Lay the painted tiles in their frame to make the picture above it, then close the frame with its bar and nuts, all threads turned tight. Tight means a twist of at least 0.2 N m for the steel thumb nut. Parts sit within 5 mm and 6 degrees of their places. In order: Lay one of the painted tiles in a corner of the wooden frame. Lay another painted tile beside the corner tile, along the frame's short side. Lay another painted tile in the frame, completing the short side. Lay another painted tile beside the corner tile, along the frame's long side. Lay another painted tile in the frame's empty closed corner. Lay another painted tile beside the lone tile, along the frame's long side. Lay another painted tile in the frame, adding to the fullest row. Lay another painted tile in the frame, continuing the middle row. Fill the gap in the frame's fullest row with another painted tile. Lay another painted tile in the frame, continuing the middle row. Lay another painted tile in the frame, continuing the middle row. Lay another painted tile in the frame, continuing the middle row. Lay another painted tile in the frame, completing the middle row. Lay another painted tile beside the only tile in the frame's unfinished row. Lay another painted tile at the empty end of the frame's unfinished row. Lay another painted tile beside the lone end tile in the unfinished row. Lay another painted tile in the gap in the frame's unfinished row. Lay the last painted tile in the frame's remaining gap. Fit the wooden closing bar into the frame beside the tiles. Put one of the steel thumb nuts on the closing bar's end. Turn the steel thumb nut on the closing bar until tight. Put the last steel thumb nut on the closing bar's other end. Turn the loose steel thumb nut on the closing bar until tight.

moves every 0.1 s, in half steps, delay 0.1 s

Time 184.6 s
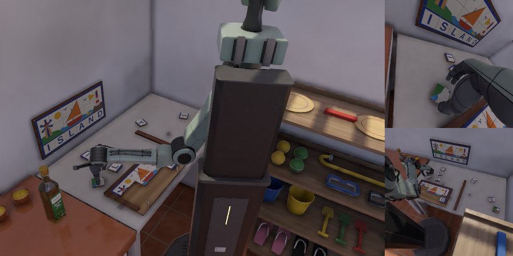C536 R411773516500600501468499595067t520513649i531599650m508599650r486548579e510714502

R498512499498498499500
R500524497
R501530498
R501530498t500502500i500498500m500498500
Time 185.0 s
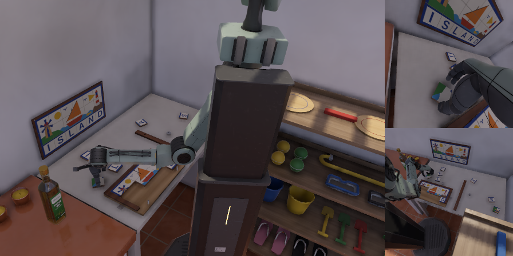C536 R411775516500600500467500594067t520513649i531599650m508599650r486548579e509713502

R500522500t500505500i500495500m500495500
R500516500i500495500
Rt500504500i500495500m500495500
Rt500504500i500495500m500495500
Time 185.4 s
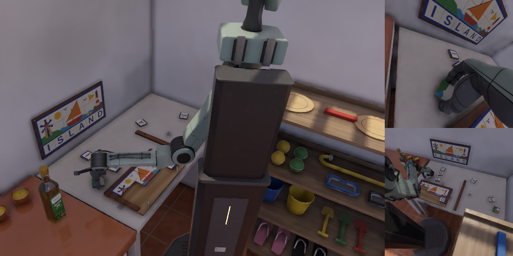C536 R411781516500600500467500594059t520517649i531595650m508595650r486548579e509713502

Rt500504500i500495500m500495500
Rt500504500i500495500m500495500
Rt500502499i500499500m500499499
Rt500508499i499498500m500498499r500500498
Rt501513498i499496499m500496498r500500496
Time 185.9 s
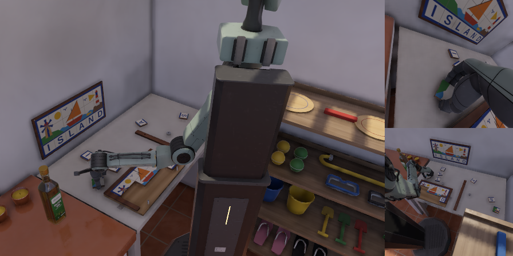C536 R411781516500600500467500594053t520518649i531590650m508591650r486548579e509713502

Rt501513498i499495499m500495499
Rt501513498i500493499m500493499r500500496
Rr500500497
R500498500r500501497
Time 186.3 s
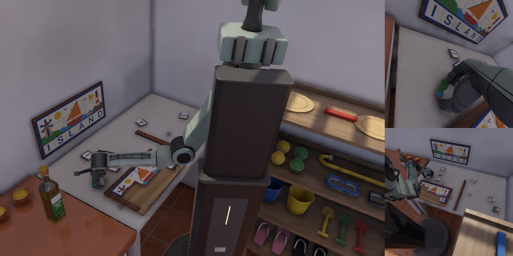C536 R411781516500600500467500594051t520520648i531591650m508591650r486549574e509713502

R500488500r500501497
R500476500500498500500
R503462500500496500500r500501497
R506450499500494500500
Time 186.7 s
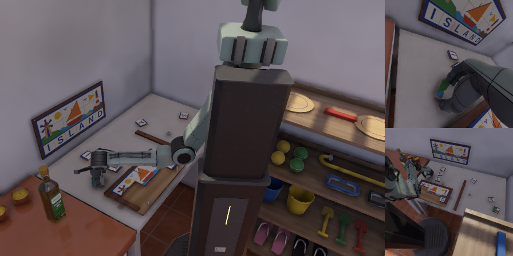C536 R411777516500600500466500594051t520520648i531590650m508591650r486550571e509713502

R510448498500484500500r500501497
R518454494498474499500
R528470492498460499500
R535486492500450500500
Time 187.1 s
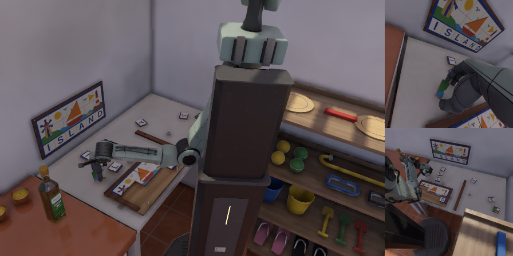C536 R414767514500600500452501588051t520520648i531590650m508591650r486551568e515716503

R540496492500444500500
R540500489499440502500
R541502487499440502500
R541500487500440500500
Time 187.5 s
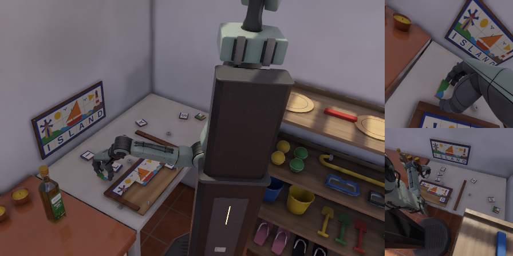C536 R422766512500600500419500559051t520520648i531590650m508590650r486551568e532722507

R541500487500440500500
R540500489500440500500
R540500489498440499500
R540500489497440500500
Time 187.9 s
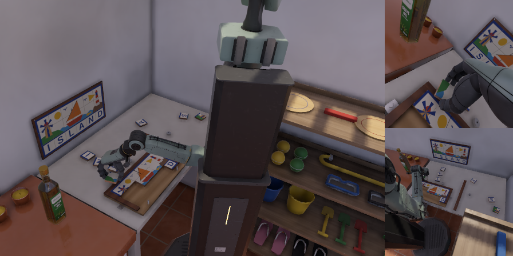C536 R431765509500600500401500516051t520520648i531590650m508590650r486551568e545724509

R540502489498440499500
R540502489500440500500
R540500489500440500500
R540500489498440499500
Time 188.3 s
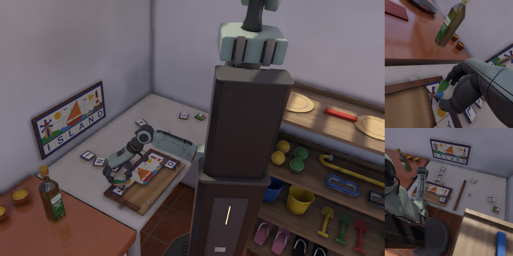C536 R440766507500600500405500470051t520520648i531590650m508590650r486551568e551725510

R540506489498440499500
R540510489500440497500
R540516489500442497500
R536520491500446497500
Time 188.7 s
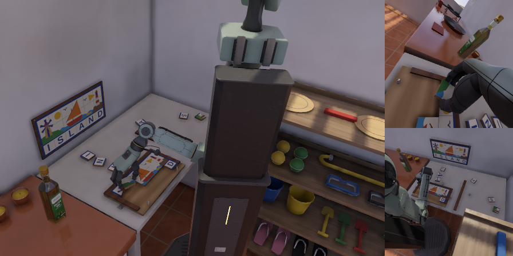C536 R449767504499600500428500431051t520520648i531590650m508590650r486551568e551725511

R530522491500456497500
R522520495500468497500
R514518496500480497500
R507512498498490499500
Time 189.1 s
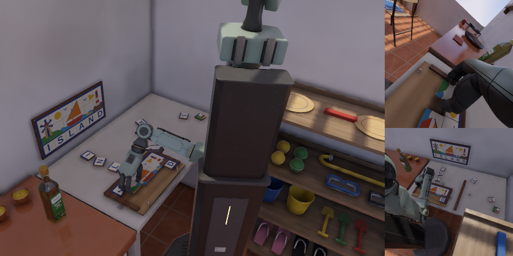C536 R455771503500600500451500413051t520520648i531590650m508590650r486551568e549725511

hold
hold
R500500500501500498500
hold
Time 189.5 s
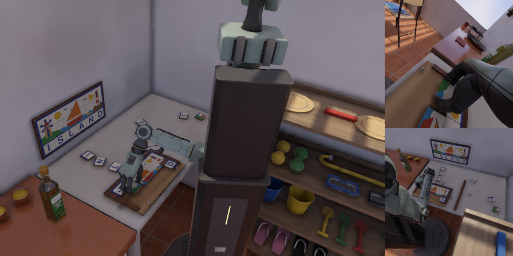C536 R456772502500600499454499411051t520520648i531590650m508590650r486551568e548725512

hold
R500512500500502500500
R501524498
R500524500502502501500
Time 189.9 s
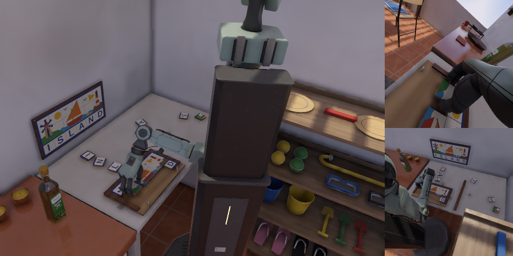C536 R456774502501600500453500412051t520520648i531590650m508590650r486551568e548725512

R497516500t501510499i499495499m500495498r500501500
R496510502t500503500i500498500m500498500
R496506502t500499500i500501500m500501500r500499500
Rr500499500
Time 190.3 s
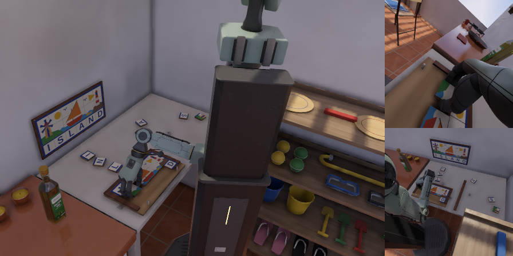C536 R455778502500600500453500412052t520519649i531591650m508591650r486551568e548725511

R500500500i500501500m500501500
R498494499511500493500t500499500i500502500m500502500
R498488496522500489500t500498500i500503500m500504500
R500488500523500488500t500496500i500504500m500504500
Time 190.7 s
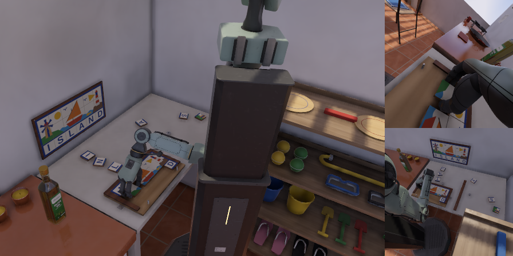C536 R455777503503600506453507412056t520518649i531592650m508593650r486550568e547725512

R503492505520500488500t500498500m500504500r500499505
R509496515514500493500i500502500m500502500r500499506
R511498522r500499507
R511500522
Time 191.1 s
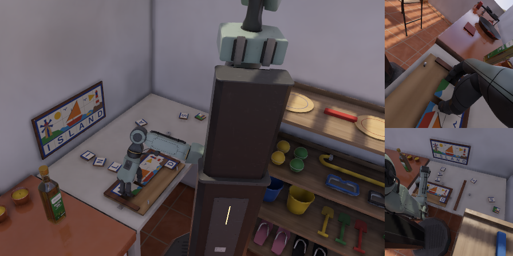C536 R456776505510598519454521414062t520515649i531596650m508597650r486549573e545724511

R510500516
R507500511
R503500505
hold
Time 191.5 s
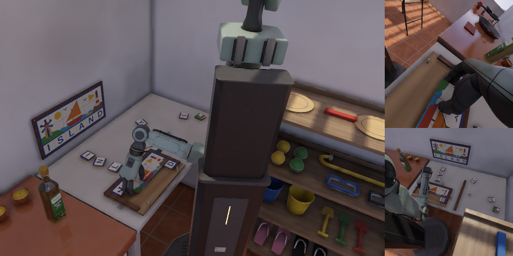C536 R458775508509598518454521414062t520515649i531596650m508597650r486549576e546724511

R502500501
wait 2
Ri499500500
hold
Rm500499500
Ri500499500
hold
R498500496
